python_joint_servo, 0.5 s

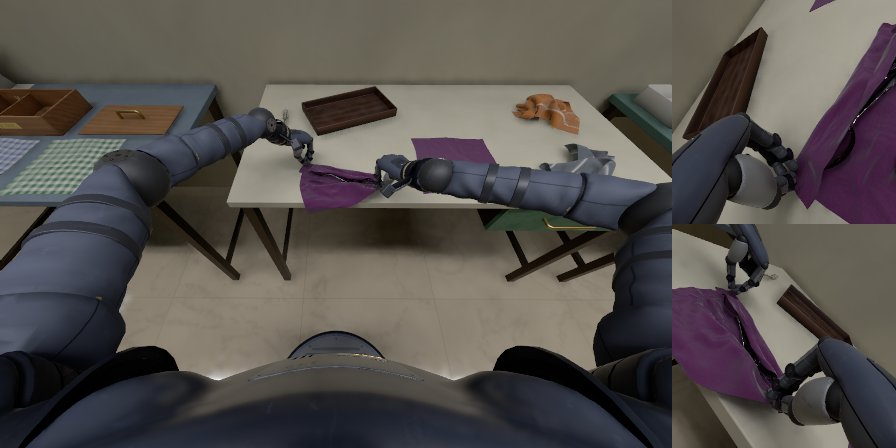R joints 77 49 -99 107 29 -38 63, 586 -130 902, 23 11 -97, 87 42 26, 0, tips 14 42 125, 25 45 124, 7 52 126, -10 43 56, -22 42 51. L joints 77 22 -93 52 95 -38 -16, 721 105 869, 3 -3 -100, -76 65 -4, 0, tips 15 -40 123, 23 -53 125, 6 -54 124, -10 -41 59, -22 -41 53. Torso joints 704. Base. Head 0 57. Camera 121 0 1402, 54 0 -84, 0 -100 0
right.servo_j([1.338, 0.856, -1.723, 1.876, 0.501, -0.671, 1.105])
right.gripper.move(0.000)
right.move_thumb(0.014, 0.042, 0.125)
right.move_index(0.025, 0.045, 0.124)
right.move_middle(0.007, 0.052, 0.126)
right.move_ring(-0.010, 0.043, 0.056)
right.move_little(-0.022, 0.042, 0.051)
left.servo_j([1.346, 0.376, -1.624, 0.901, 1.665, -0.660, -0.272])
left.gripper.move(0.000)
left.move_thumb(0.015, -0.040, 0.123)
left.move_index(0.023, -0.053, 0.125)
left.move_middle(0.006, -0.054, 0.124)
left.move_ring(-0.010, -0.041, 0.059)
left.move_little(-0.022, -0.041, 0.053)
torso.move(0.704)
base.move(0.000, 0.000, 0.000)
head.move(0.000, 1.001)

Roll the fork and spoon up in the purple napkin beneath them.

right.servo_j([1.338, 0.856, -1.723, 1.877, 0.500, -0.673, 1.105])
right.move_thumb(0.019, 0.071, 0.111)
right.move_index(0.020, 0.036, 0.119)
right.move_middle(0.004, 0.035, 0.117)
right.move_ring(-0.010, 0.042, 0.056)
right.move_little(-0.021, 0.041, 0.052)
left.servo_j([1.424, 0.566, -1.723, 1.303, 1.254, -0.507, 0.317])
left.gripper.move(0.043)
left.move_thumb(0.015, -0.017, 0.124)
left.move_index(0.024, -0.077, 0.125)
left.move_middle(0.006, -0.076, 0.125)
left.move_ring(-0.010, -0.041, 0.065)
left.move_little(-0.021, -0.039, 0.059)
